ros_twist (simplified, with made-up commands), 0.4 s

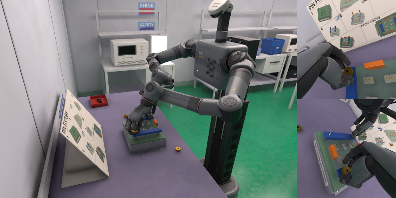R 491 32 960, -1 -2 -100, 81 59 -2, 29, tips 17 26 123, 26 71 125, 6 72 124, -13 40 66. L 627 156 961, 1 0 -100, -94 -34 -1, 28, tips 16 -26 123, 26 -70 124, 6 -69 124, -13 -40 66. Camera 862 952 1521, -33 -84 -43, -93 36 0

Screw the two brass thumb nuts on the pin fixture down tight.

right_twist: {linear: {x: 0.000, y: -0.007, z: -0.002}, angular: {x: 0.01, y: 0.04, z: 1.76}}
right_gripper: {position: 0.032}
right_thumb: {thumb_x: 0.000, thumb_y: -0.013, thumb_z: 0.003}
right_index: {index_x: 0.000, index_y: 0.000, index_z: 0.002}
right_middle: {middle_x: 0.000, middle_y: 0.002, middle_z: 0.003}
right_ring: {ring_x: 0.000, ring_y: 0.000, ring_z: 0.000}
left_twist: {linear: {x: 0.002, y: -0.003, z: 0.002}, angular: {x: 0.00, y: -0.02, z: 0.85}}
left_gripper: {position: 0.032}
left_thumb: {thumb_x: 0.000, thumb_y: 0.000, thumb_z: 0.000}
left_index: {index_x: 0.000, index_y: 0.000, index_z: 0.000}
left_middle: {middle_x: 0.000, middle_y: 0.000, middle_z: 0.000}
left_ring: {ring_x: 0.000, ring_y: 0.000, ring_z: 0.000}
